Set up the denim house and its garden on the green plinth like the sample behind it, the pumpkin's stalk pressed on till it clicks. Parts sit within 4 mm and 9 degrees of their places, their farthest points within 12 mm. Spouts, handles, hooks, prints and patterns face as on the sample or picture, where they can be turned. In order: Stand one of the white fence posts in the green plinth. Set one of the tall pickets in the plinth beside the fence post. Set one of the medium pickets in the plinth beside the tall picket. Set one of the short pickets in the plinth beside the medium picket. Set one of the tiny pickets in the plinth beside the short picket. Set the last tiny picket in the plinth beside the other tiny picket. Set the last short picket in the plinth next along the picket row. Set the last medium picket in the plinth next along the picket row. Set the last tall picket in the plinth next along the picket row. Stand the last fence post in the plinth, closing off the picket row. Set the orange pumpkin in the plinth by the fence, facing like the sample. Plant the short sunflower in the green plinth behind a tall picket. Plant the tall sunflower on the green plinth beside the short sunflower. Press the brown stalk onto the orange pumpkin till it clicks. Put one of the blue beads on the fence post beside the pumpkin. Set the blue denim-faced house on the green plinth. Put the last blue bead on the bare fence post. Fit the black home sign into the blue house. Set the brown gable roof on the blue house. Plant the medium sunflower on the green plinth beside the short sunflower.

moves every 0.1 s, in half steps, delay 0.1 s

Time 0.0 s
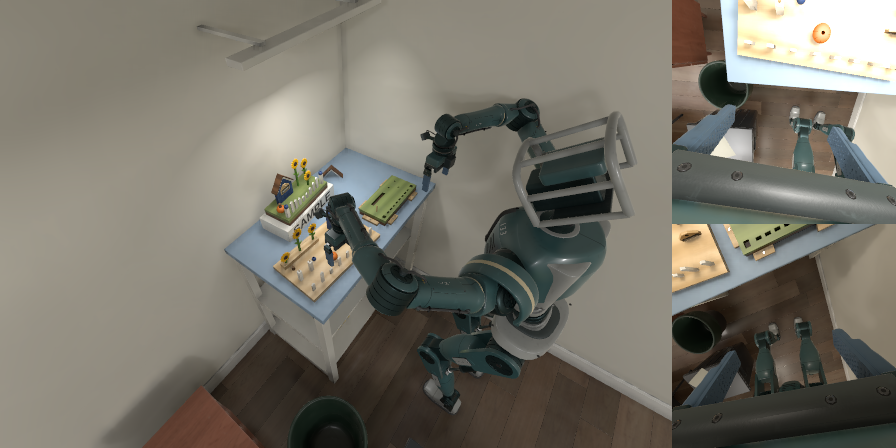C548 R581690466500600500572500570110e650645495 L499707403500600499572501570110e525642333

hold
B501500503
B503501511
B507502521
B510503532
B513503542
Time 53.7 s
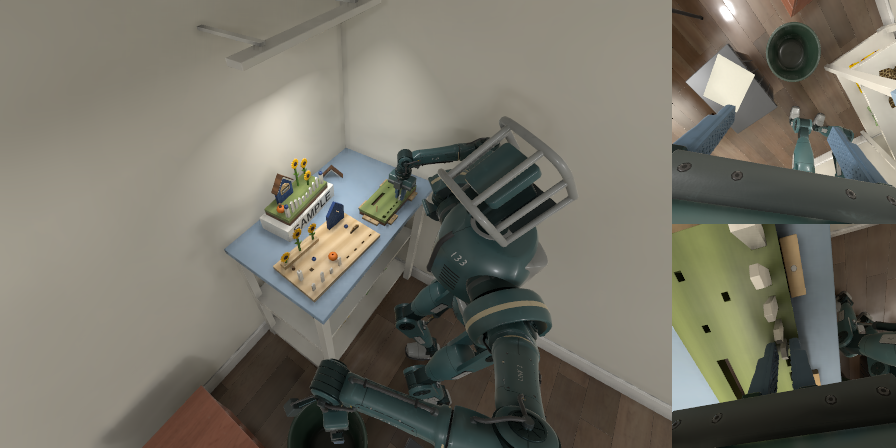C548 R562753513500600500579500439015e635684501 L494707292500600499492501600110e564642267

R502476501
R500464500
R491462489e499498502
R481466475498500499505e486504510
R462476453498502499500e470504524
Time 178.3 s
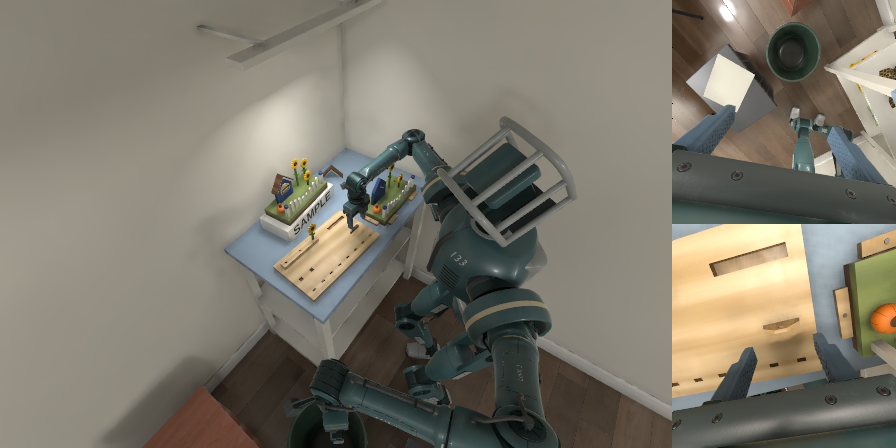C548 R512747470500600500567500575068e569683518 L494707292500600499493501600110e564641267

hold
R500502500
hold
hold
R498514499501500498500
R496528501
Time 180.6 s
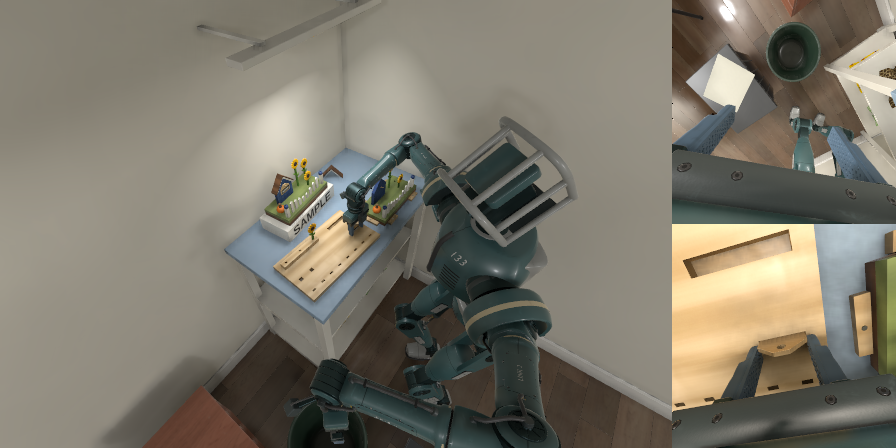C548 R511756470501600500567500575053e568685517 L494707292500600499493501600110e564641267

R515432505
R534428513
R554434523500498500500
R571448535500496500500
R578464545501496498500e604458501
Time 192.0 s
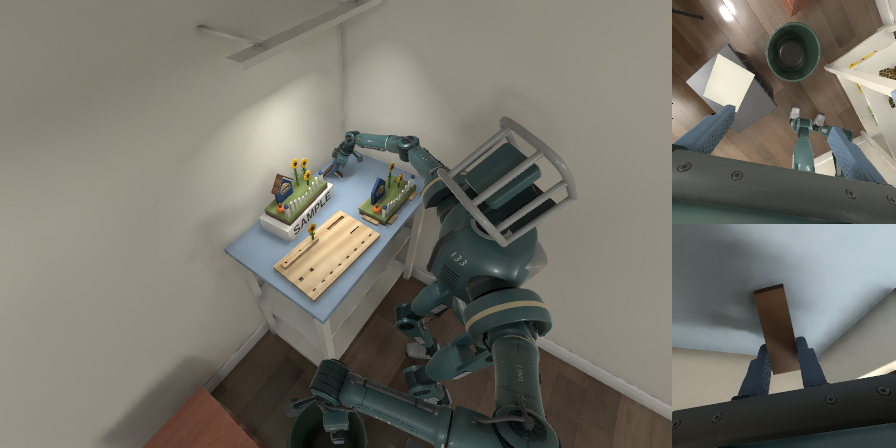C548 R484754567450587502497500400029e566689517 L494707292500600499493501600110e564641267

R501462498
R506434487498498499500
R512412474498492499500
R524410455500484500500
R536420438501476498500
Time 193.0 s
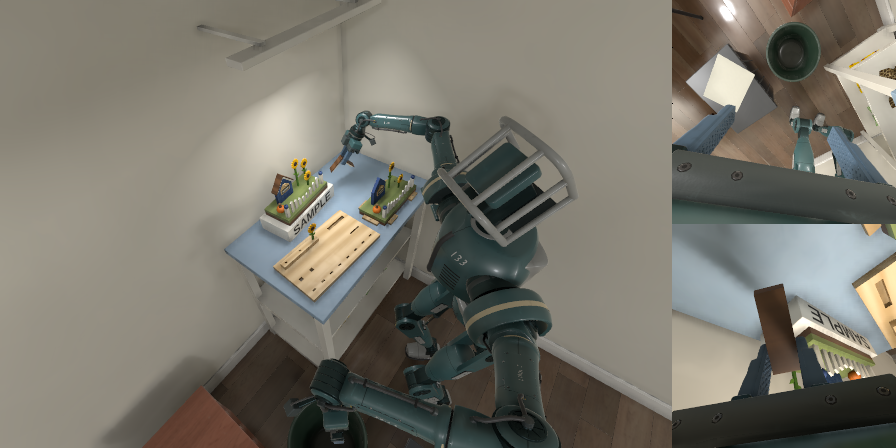C548 R501721540455588484533499406029e595669518 L494707292500600499493501600110e564641267

R576460425499462497500
R580462431499460497500
R583464434499460496500
R588468439499462496500
R590474446499462497500
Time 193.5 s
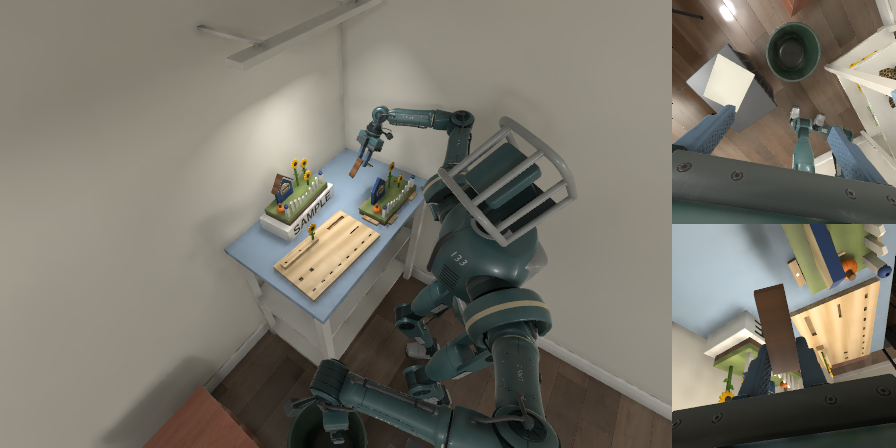C548 R523711522466589470563498423029e613662513 L494707292500600499493501600110e564641267

R583494455499466497500
R571514466499470497500e546506479
R551532478499480497500
R529544488499490497500
R514540494
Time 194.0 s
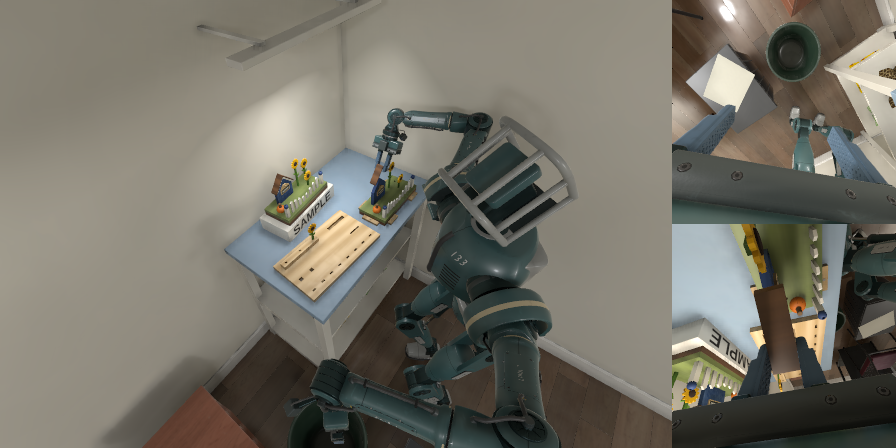C548 R540715514475589463579497439029e624663508 L494707292500600499493501600110e564641267

R505526497500498500500
R500514500
hold
hold
hold
R497502501
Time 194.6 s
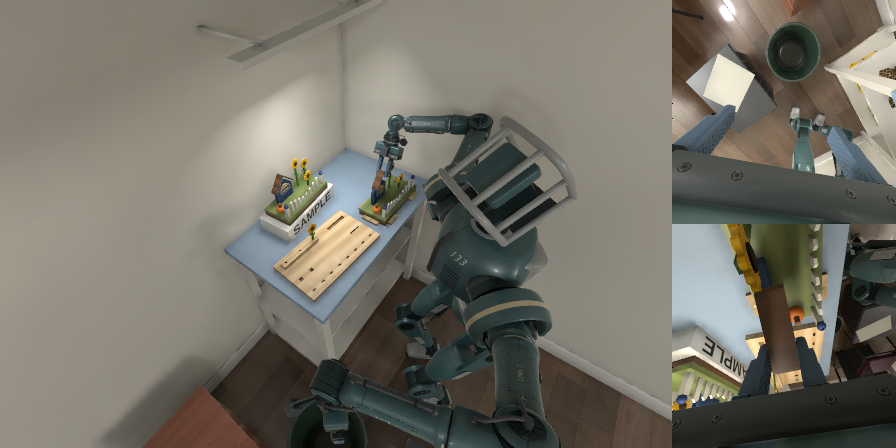C548 R540719513475589463579497439029e624663508 L494707292500600499493501600110e564641267

R494508505
R491510508
R491508508501500503500
R491508508
R494510506
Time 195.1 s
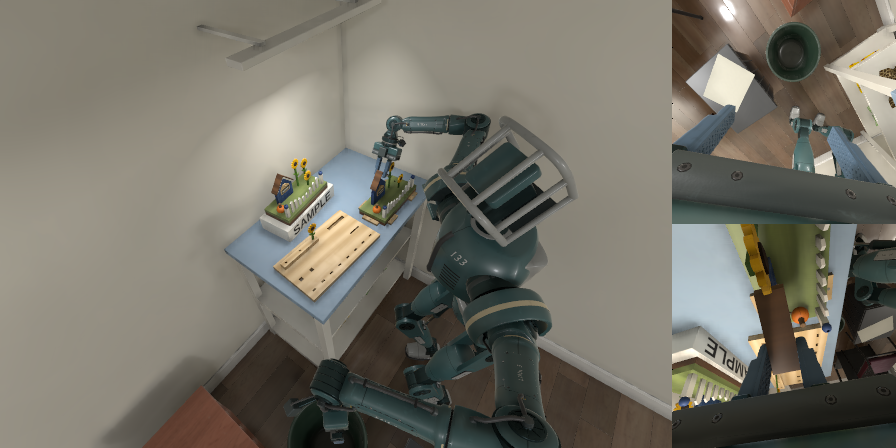C548 R538721515474589463579498439029e622664509 L494707292500600499493501600110e564641267

R495514503
R497516501
R500510500
hold
hold
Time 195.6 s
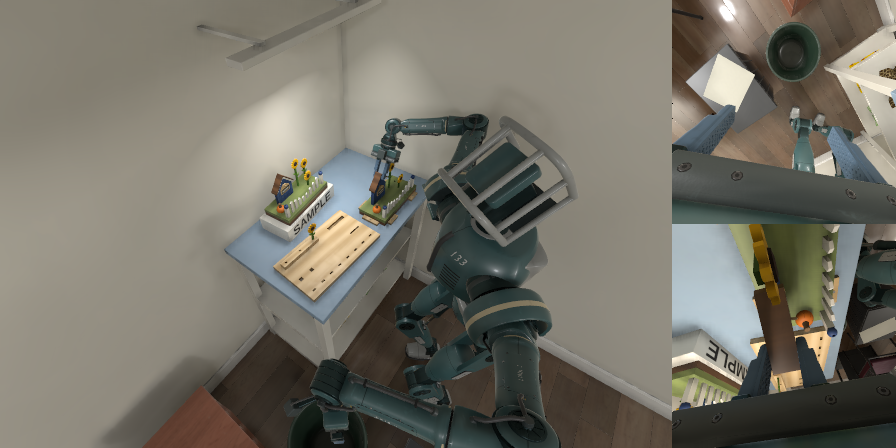C548 R538724516474589463579498439029e622665509 L494707292500600499493501600110e564641267

R500500500
R501504498
R501506498
R502508501
R502508501
R500510500
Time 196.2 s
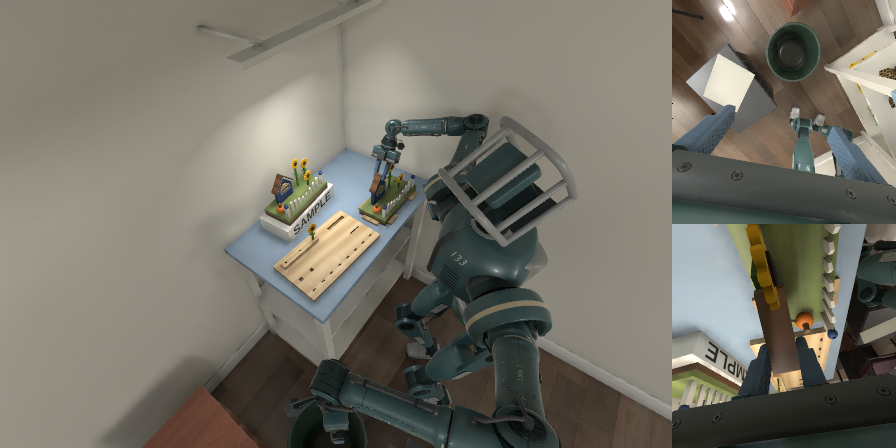C548 R538726516474589463579498439029e622665509 L494707292500600499493501600110e564641267

R500510500498500499500
R498512499497500501500
R499510497494500505500
R501510498494500505500
R503508499496500505500
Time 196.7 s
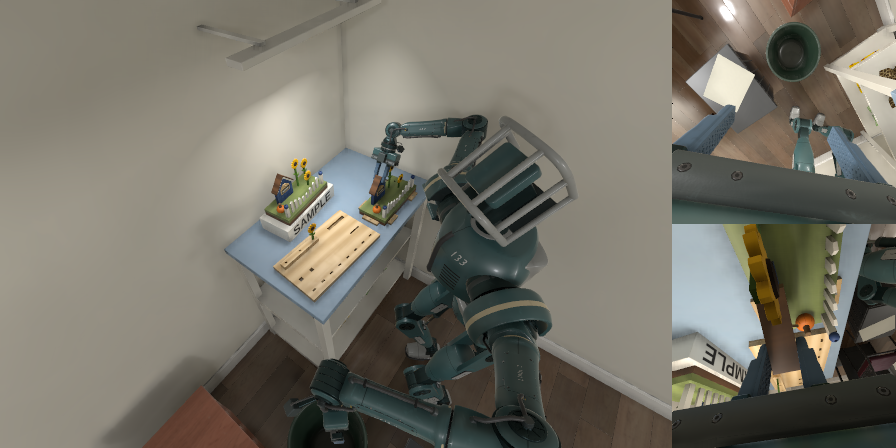C548 R538729515472588460579498439029e622666509 L494707292500600499493501600110e564641267

R503508499
R502506501
R500506500
hold
hold
R500500500500500500500
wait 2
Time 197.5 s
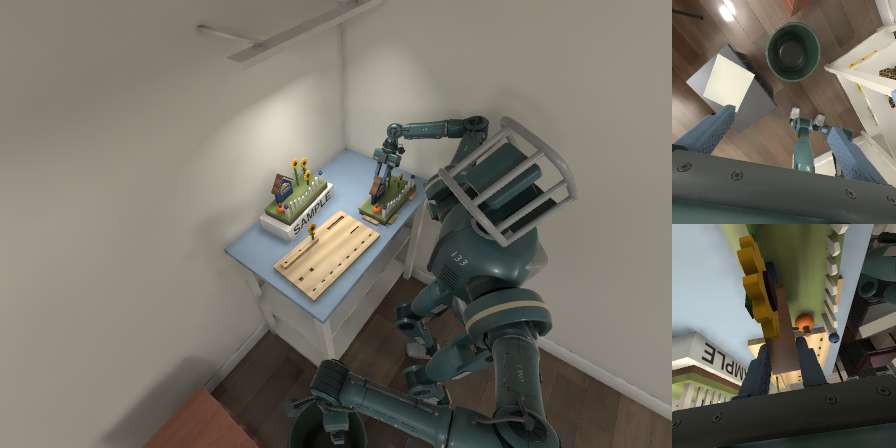C548 R538729515471587459579498439029e623667509 L494707292500600499493501600110e564641267

hold
R500500500500500500510
hold
hold
hold
hold
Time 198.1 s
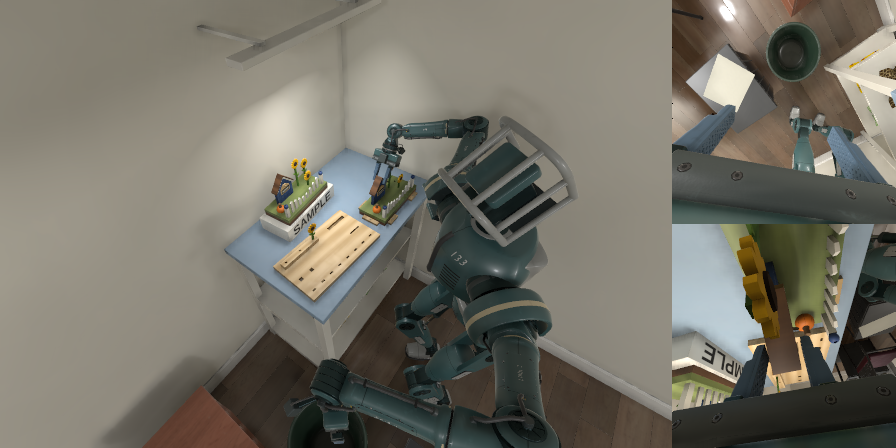C548 R538729515471587459579498439039e623667509 L494707292500600499492501600110e564641267

R500490500
R500478500503500499500
R500458500
R499446497
R487452488
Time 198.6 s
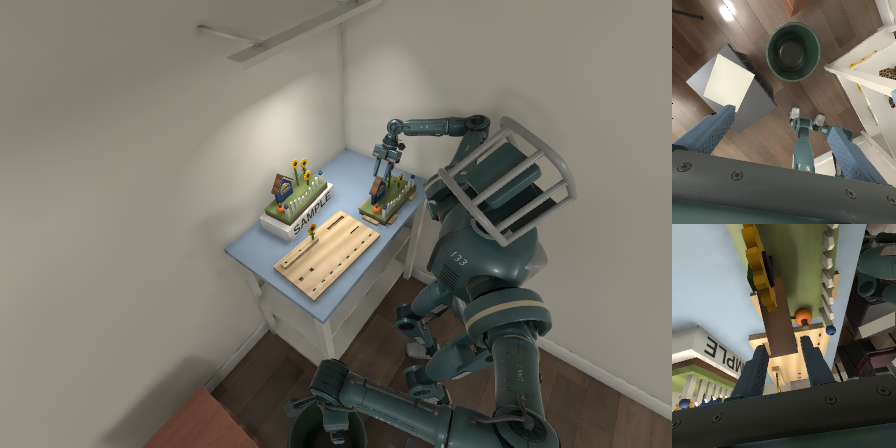C548 R538721515471587460579499439039e623665508 L494707292500600499492501600110e564641267

R472470477503500497488
R447488456508502494500
R426500441513502492500
R418508433514502490500
R418510433514502490500e410514533
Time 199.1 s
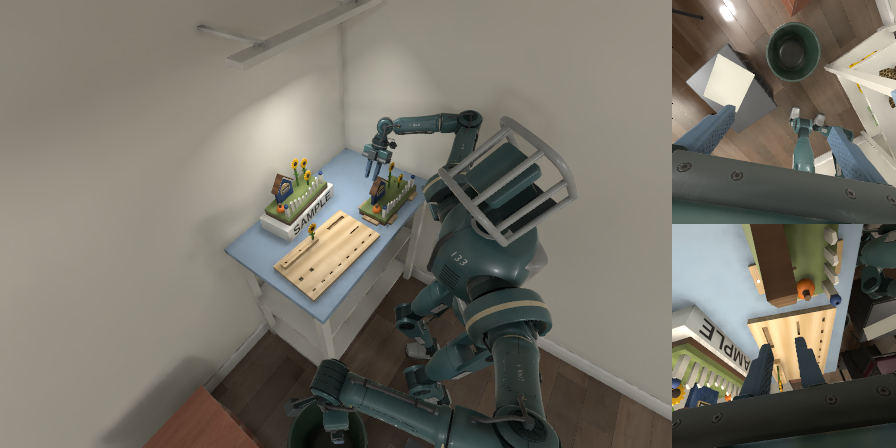C548 R523718503476592468579499438027e611662513 L494707292500600499492501600110e564641267

R416510432514504490500e402530532
R416508432514504490500e387544528
R419508431514502490500
R418508433514502490500
R416508432514504490500
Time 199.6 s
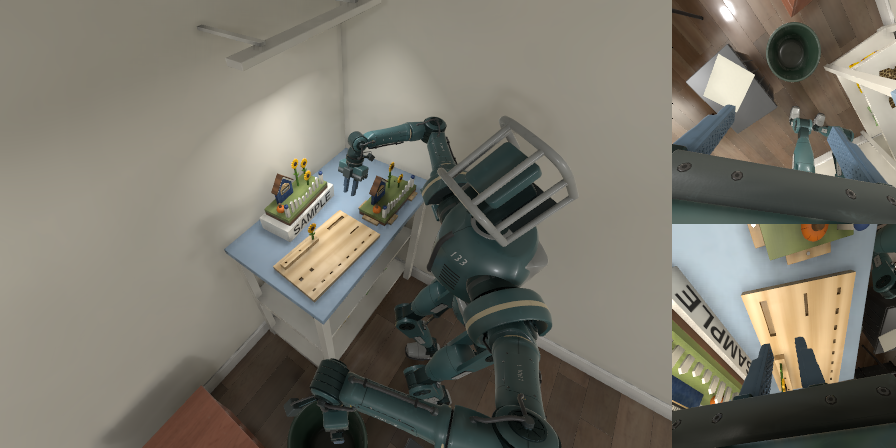C548 R501720484486597481577499437027e579676519 L494707292500600499493501600110e564641267

R416510432514504490500
R417508430513502492500
R417508430513502492500e370542439
R420508433514502490500
R427508438513502492500e398504431
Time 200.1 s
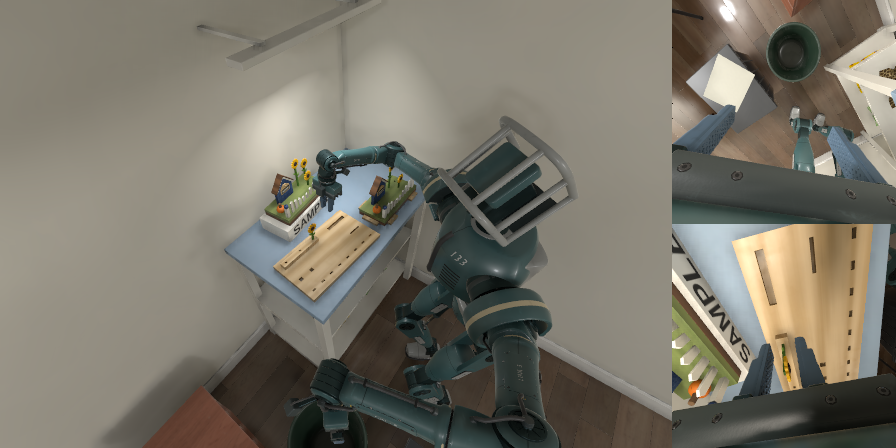C548 R478723466495600493575499434027e543691506 L494707292500600499493501600110e564641267

R439510448511502493500e424492441
R452514460508502494500e447486454
R468518473505500497500e469490472
R483520486e487496488
R493512496e497498497
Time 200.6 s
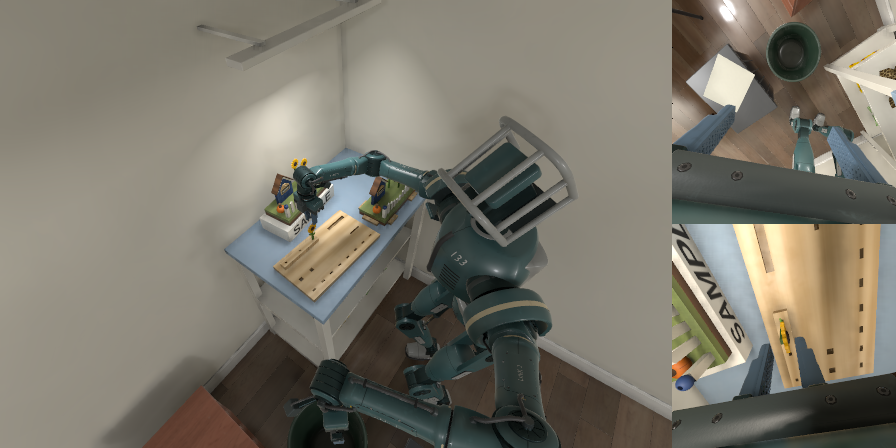C548 R467727457500600500575500433027e529689495 L494707292500600499493501600110e564641267

hold
R500502500500500500500
hold
R501504498
R501514498
R501530496499500497500
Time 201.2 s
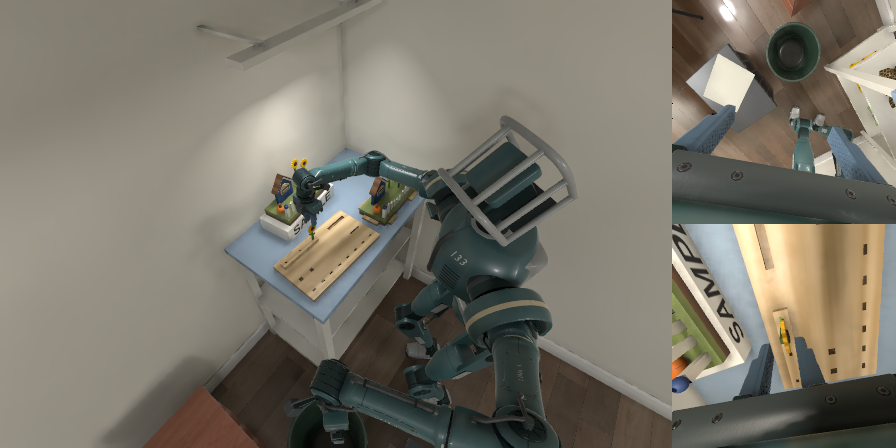C548 R467729456500600500575500433027e529689495 L494707292500600499493501600110e564641267

R501542498
R501544498
R500534500
R500522500
R499510502
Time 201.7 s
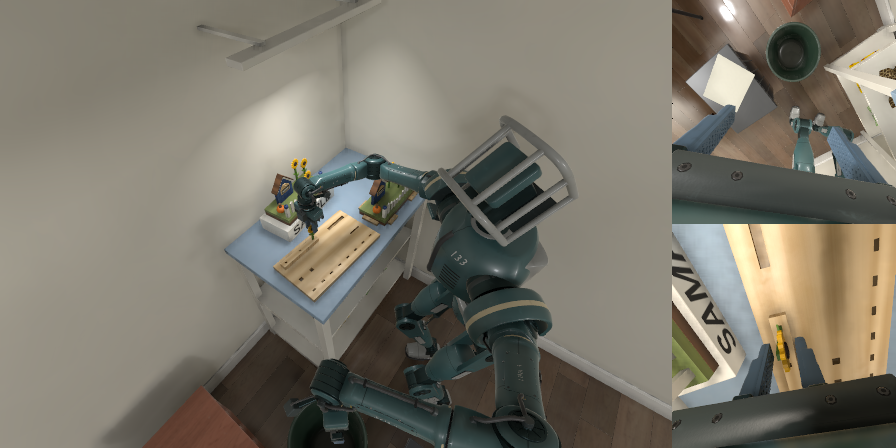C548 R467738456501600500575499433027e530693495 L494707292500600499492501600110e564641267

R500504500
hold
R500500500500500500473
hold
hold
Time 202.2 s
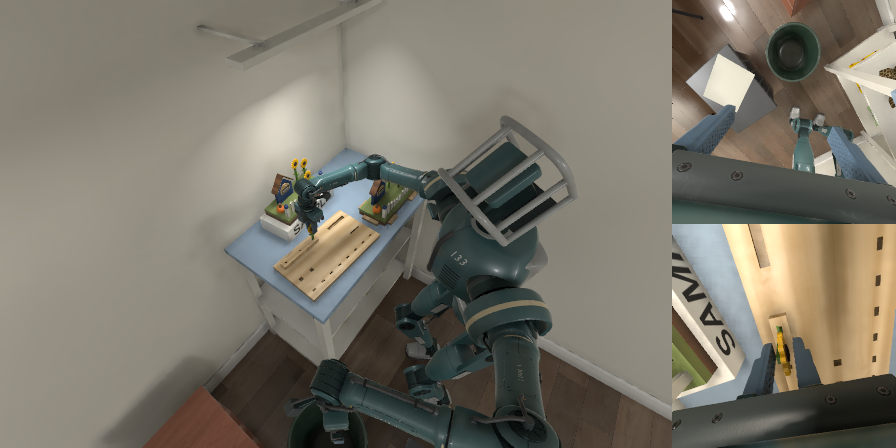C548 R467739456501600500575499433014e530693495 L494707292500600499492501600110e564641267

hold
R503498499
R503486499
R501472498
R501458498
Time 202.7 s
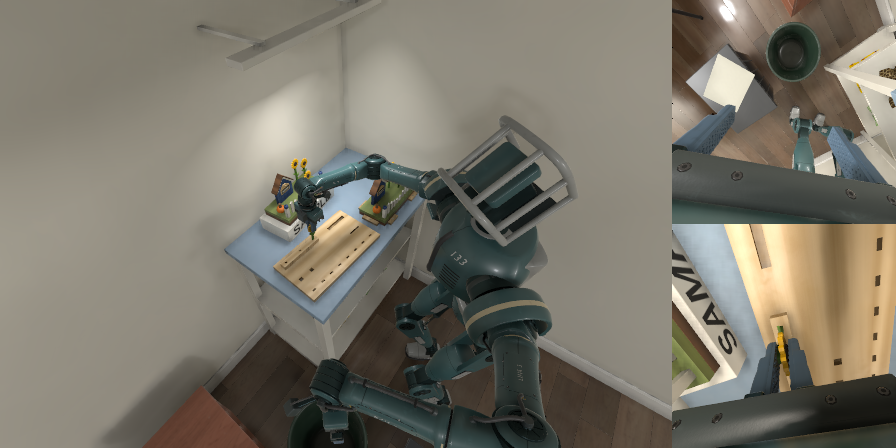C548 R467736456501600500574500433012e530692495 L494707292500600499493501600110e564641267

R504452501
R517452514
R531454528500500500500
R551462551
R567468569
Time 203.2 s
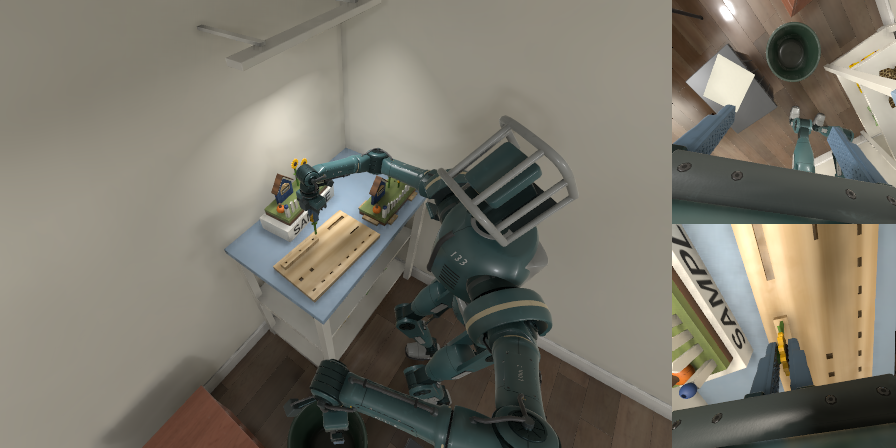C548 R473724462500600500574500433012e535688501 L494707292500600500493500600110e564641267

R574472579500498500500
R573472581
R571472581501498498500
R571470581
R571470581501498498500
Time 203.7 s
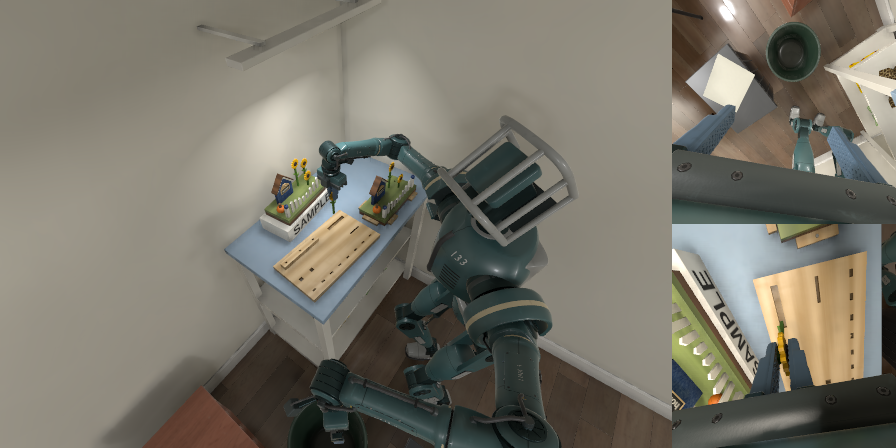C548 R493716484500600500575500434012e558682515 L494707292500600500492500600110e564641267

R571472581
R569472580
R569470580500498500500
R571472581
R571472581e583484503
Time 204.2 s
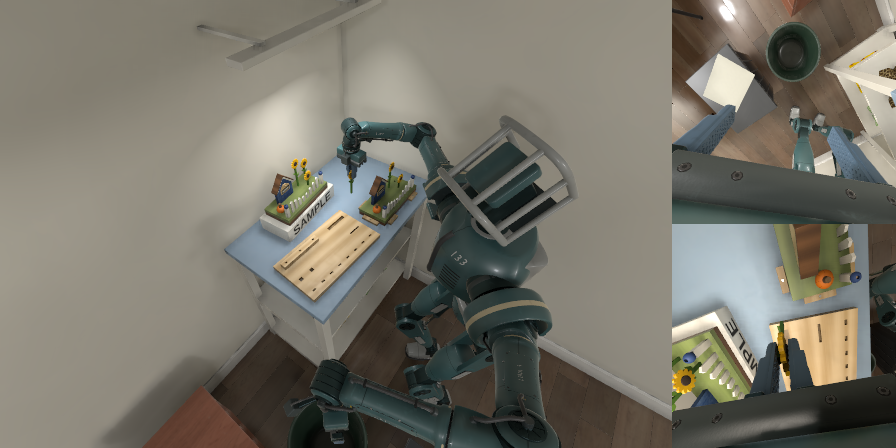C548 R512708506500600500577500436012e583675520 L494707292500600500492500600110e564641267

R571470581501498498500
R572472579
R574472578500498500500e578464486
R577472576e575446479
R578470572500498500500e572436472
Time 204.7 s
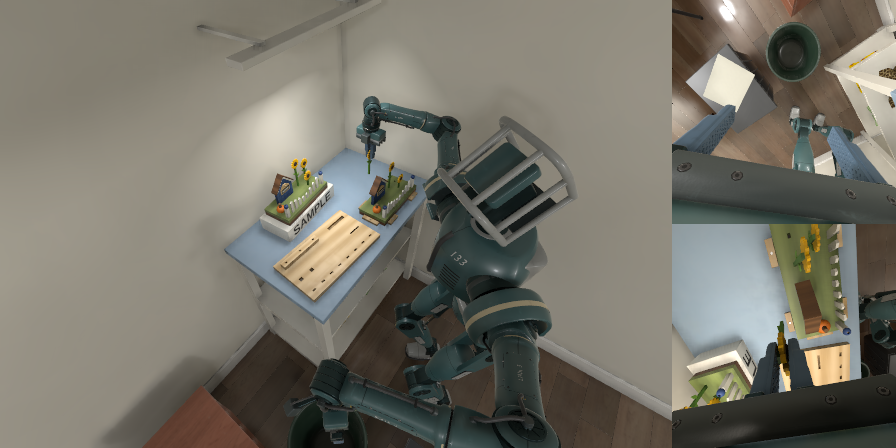C548 R532700527500600500578499437012e603667517 L494707292500600500493501600110e564641267

R579472569e568432464
R585482564500498500500e566432458
R589494557e559450460
R582514540502498501500e554480467
R566538523
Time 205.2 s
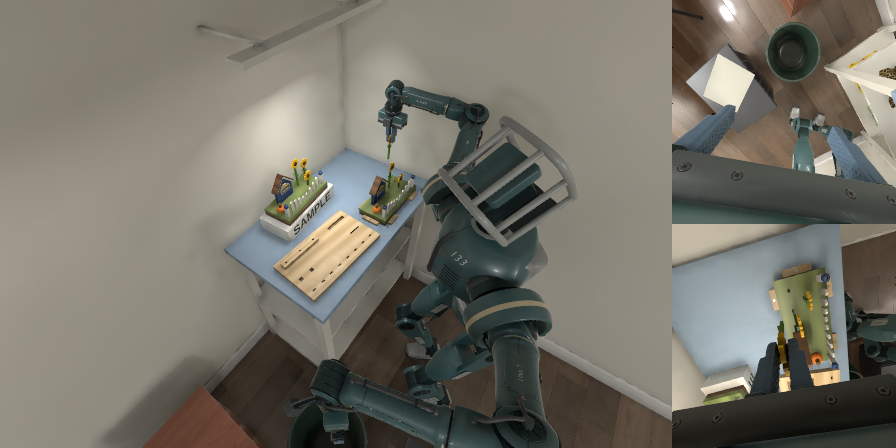C548 R555697543500600500579500438012e620654507 L494707292500600500493501600110e564641267

R545566510501498498500
R524588503
R508596500
R501592498
R499578497
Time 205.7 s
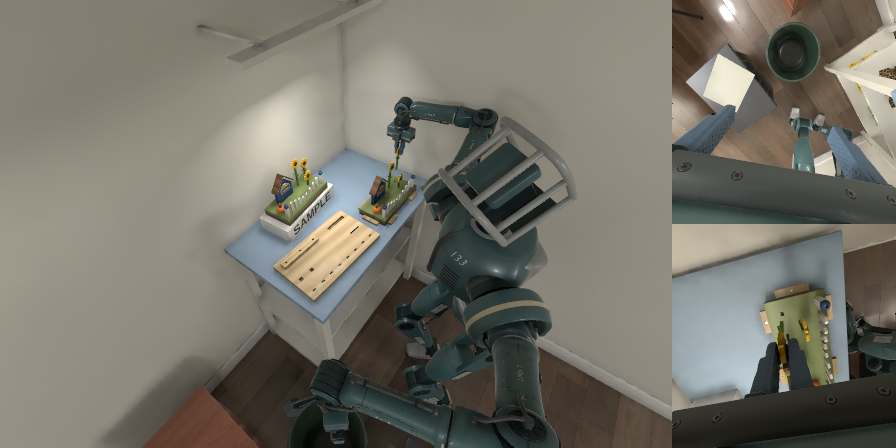C548 R562719544501600500579499439012e626658505 L494707292500600500493501600110e564641267

R500562500
R500544500e501516504
R500528500
R498514499
R500504500
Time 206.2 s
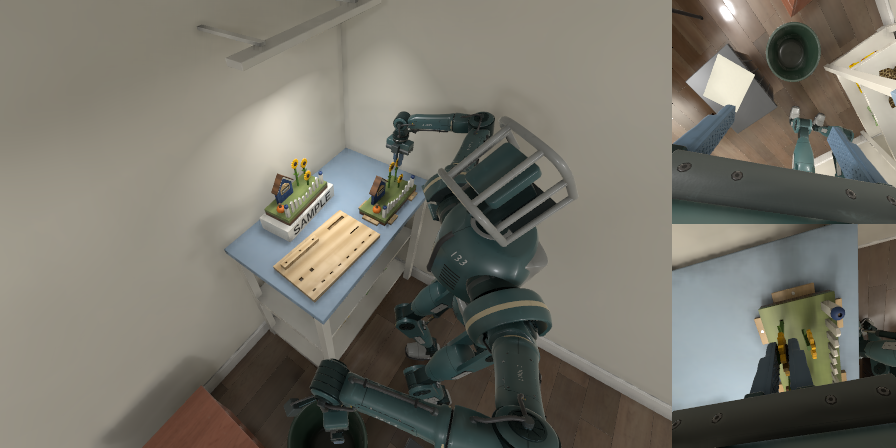C548 R562730544501600500579499439012e625661506 L494707292500600499493501600110e564641267

hold
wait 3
R500502500
R498506499
R498508499
R500510500
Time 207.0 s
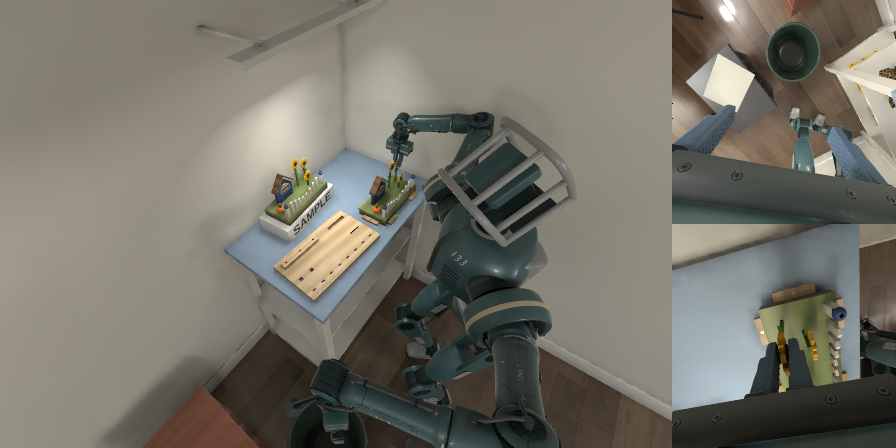C548 R561731544501600500579499439012e625662507 L494707292500600499493501600110e564641267

R500510500
R500510500
R500510500
R500512500
R500512500
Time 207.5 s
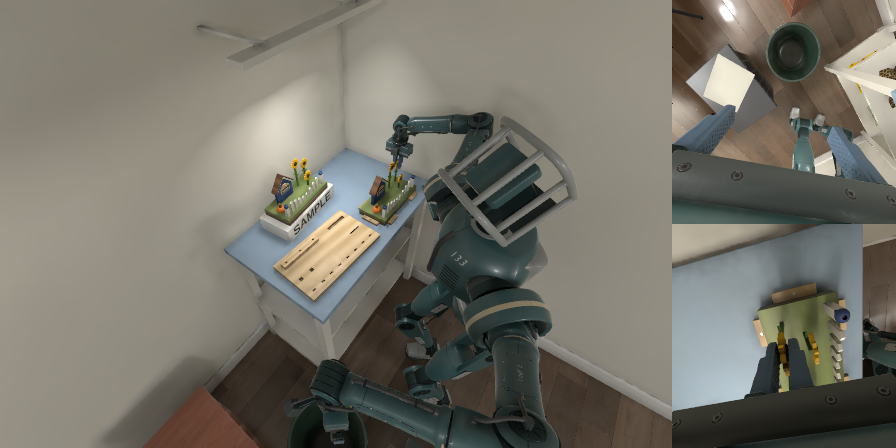C548 R561734544501600500579499439012e625662507 L494707292500600500493501600110e564641267

R500514500
R500514500
R500514500
hold
hold
